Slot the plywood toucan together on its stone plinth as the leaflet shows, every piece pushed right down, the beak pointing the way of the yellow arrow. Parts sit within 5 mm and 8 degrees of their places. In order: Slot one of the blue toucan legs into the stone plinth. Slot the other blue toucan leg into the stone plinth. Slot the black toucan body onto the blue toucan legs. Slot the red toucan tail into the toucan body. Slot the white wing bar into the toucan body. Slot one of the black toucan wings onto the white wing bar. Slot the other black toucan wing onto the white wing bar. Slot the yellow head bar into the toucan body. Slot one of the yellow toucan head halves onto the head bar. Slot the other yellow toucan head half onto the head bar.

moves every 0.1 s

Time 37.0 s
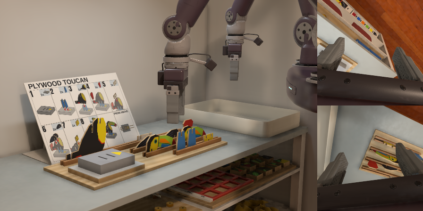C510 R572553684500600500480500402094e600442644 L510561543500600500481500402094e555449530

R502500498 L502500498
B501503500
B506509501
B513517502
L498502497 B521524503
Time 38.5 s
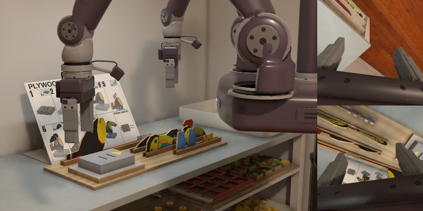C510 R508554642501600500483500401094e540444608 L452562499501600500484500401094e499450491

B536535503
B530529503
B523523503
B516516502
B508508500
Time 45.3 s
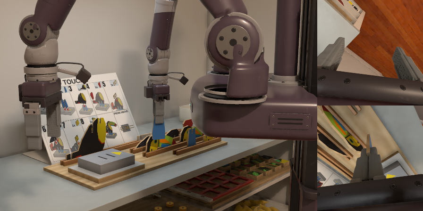C510 R498583625501600501526501404005e514460606 L438561488500600500485500401094e482450478

R472496477499519501500
R472497477499519501500
R473498478500519500500
R473498477500519500500
R473499477499519501500
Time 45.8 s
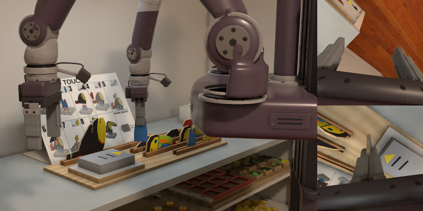C510 R483582614501600501492501400005e505460597 L438561487500600500485500401094e482450478

R473499477499519501500
R474499477499519501500
R473499477500519501500
R473500478500519501500
R473500478500519501500
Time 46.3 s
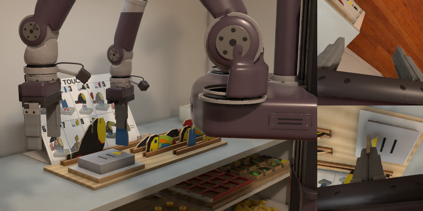C510 R469582603501600500458501409005e497461589 L438561487500600500485500401094e482450478

R473501477499519501500
R473503478499518501500
R476505479500518500500
R481507484500515500500
R488508489500511501500
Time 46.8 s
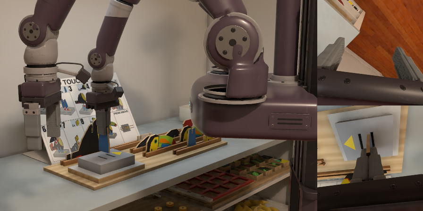C510 R456585594501600500433501426005e489466582 L438561487500600500485500401094e482450478

R494505494
hold
hold
hold
hold
R501500501499501500500
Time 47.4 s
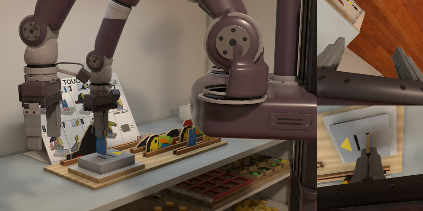C510 R455585593500600500431500428005e488467582 L438561487500600500485500401094e482450478

R502500502
R502501502
R502501501
R501503500
R501504499
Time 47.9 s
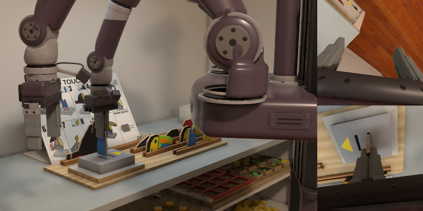C510 R456587594500600499430500428005e488468583 L438561487500600500485500401094e482450478

R501505499
R501504500
R501504500
R501504500
R501505499
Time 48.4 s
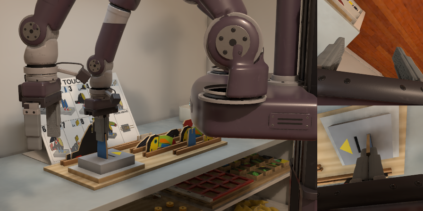C510 R456589594501600499430500428005e487470583 L438561487500600500485500401094e482450478

R500505499
R501505499
R501505500500500500500
R501505500
R501504499
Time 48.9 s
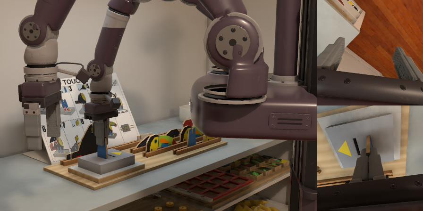C510 R456593594501600499430500428005e486473583 L438561487500600500485500401094e482450478

R501504499
R501504500
hold
hold
hold
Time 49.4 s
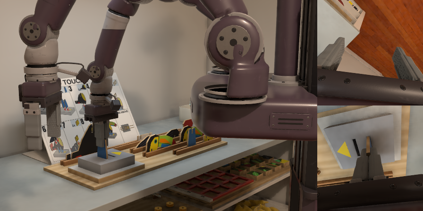C510 R456593594500600500430500428005e485474583 L438561487500600500485500401094e482450478

R501502499500500500515
R501501499
hold
hold
hold
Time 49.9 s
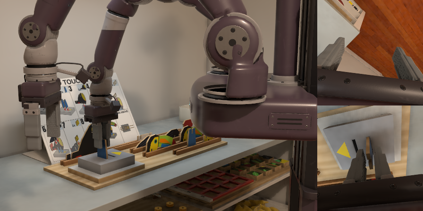C510 R456594594501600500430500428020e485474583 L438561487500600500485500401094e482450478

R501499500
hold
hold
hold
R501487500
R502474501
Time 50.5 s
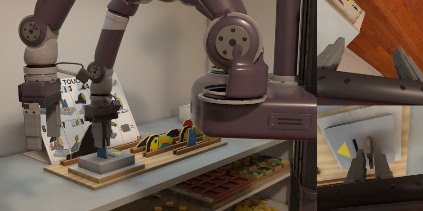C510 R456592594500600500430500428020e486473583 L438561487500600500485500401094e482450478

R507463504500497500500
R514460510500492500503
R524466519500487499500
R534477528500484499503
R540487533500483499500
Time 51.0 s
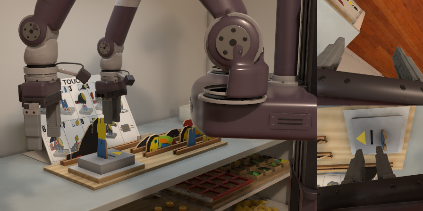C510 R465575601500600500443500418025e497458586 L438561487500600500485500401094e482450478

R541494533500483499500
R542499534501483499500
R542502533501483499503
R543504533501482500500
R542506533501482500500
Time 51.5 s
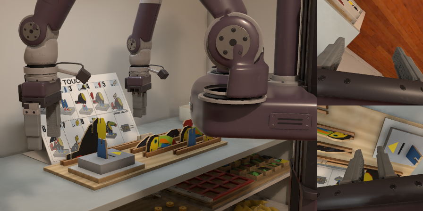C510 R486575618500600499471499404028e510455597 L438561487500600500485500401094e482450478

R543507534501482499500
R542507533501483499500
R542507534501483499500
R542508533501483499503
R542509532501482499500
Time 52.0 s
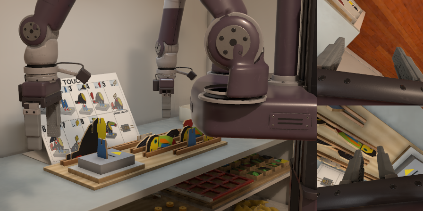C510 R508579636500600499503499400031e522458610 L438561488500600500485500401094e482450478

R541510533501482499500
R540511532501483499500
R538513530501484500500
R531514522501487500500
R521513514501490499500
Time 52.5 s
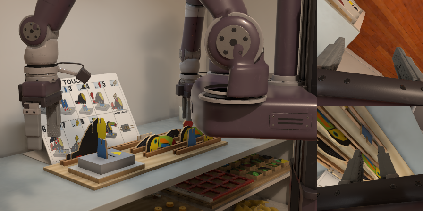C510 R527586651499600499531500405031e535466621 L438561488500600500485500401094e482450478

R511507507
R504502502
hold
hold
R501501499500495500500
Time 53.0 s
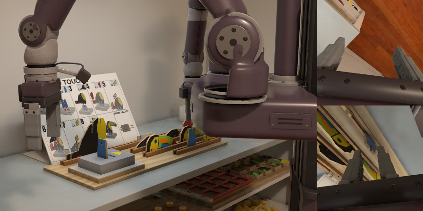C510 R530588653500600500536500407031e536468623 L438561487500600500485500401094e482450478

R500503499500490500500
R499505498500486500500
R499506498500483500500
R500507498501482500500
R500507498501482500500
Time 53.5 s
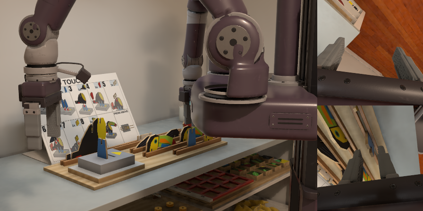C510 R529591652500600500559500419031e535470624 L438561488500600500485500401094e482450478

R500509498500485500500
R500511499500488500500
R500515499500493500500
R501518499
R501512499
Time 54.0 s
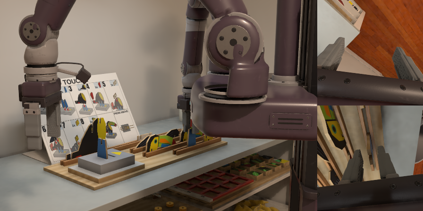C510 R529599652501600499572499431031e534477627 L438561488500600500485500401094e482450478

hold
R501499498
R501499498500500500469
hold
hold
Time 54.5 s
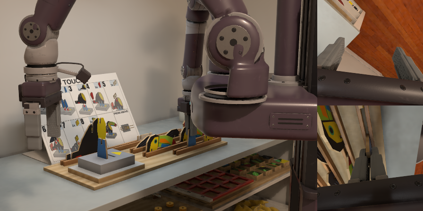C510 R529600652501600499572499431005e534477627 L438561487500600500485500401094e482450478

hold
hold
hold
R500486499
R498473497501501501500
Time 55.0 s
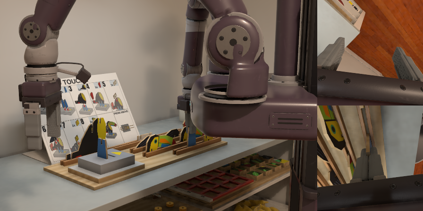C510 R529597652500600500572500431005e534476626 L438561488500600500485500401094e482450478

R492468492501507501500
R484471485499513500500
R477477481499516500500
R474483479500518500500
R473487477500519500500
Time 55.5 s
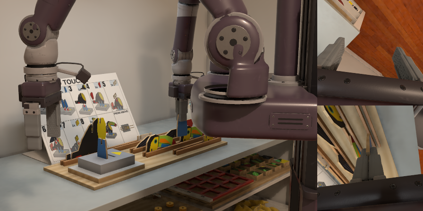C510 R518585644501600501552500415005e529464618 L438561488500600500485500401094e482450478

R472489476499519501500
R472491475499519501500
R472492474499519501500
R471493475500519501500
R471495475500519500500
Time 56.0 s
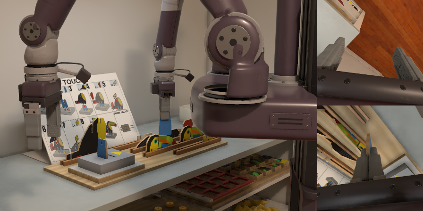C510 R503581632501600501520501402005e519459609 L438561488500600500485500401094e482450478

R470496475499519500500
R471496475499519501500
R471496475500519501500
R471497475500519501500
R470497475499519501500
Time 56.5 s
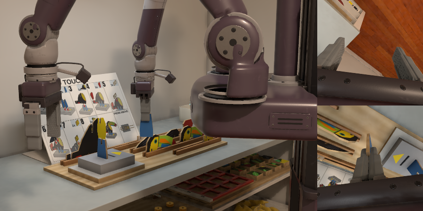C510 R487579620501600501485501401005e509458600 L438561487500600500485500401094e482450478

R470498474499519501500
R471499475500519501500
R471500475500520501500
R471501475499520501500
R471502475499519501500
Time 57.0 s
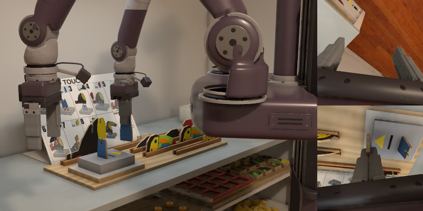C510 R471580608501600500452501412005e500460591 L438561487500600500485500401094e482450478

R472506475500519501500
R474509478500518501500
R481512484499515501500
R489512490499511501500
R496508495
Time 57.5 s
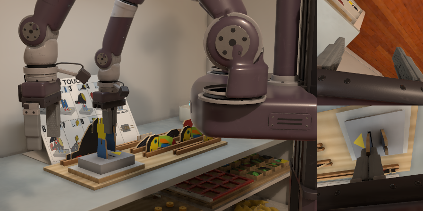C510 R461585600501600500431501428005e492466586 L438561487500600500485500401094e482450478

hold
hold
hold
R501500500
R501502501500501500500
R501503501
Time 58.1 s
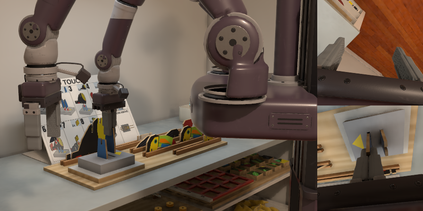C510 R461586600500600500430500428005e491467586 L438561487500600500485500401094e482450478

R501504500
R501504499
R501504499
R501505500
R501505500
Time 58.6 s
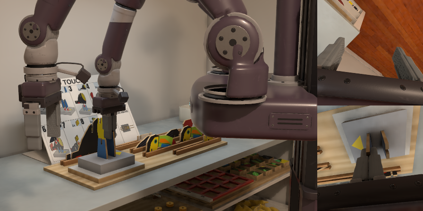C510 R461589600501600500430500428005e490469587 L438561487500600500485500401094e482450478

R501504500
R501505500
R501506499
R501506499
R501505500
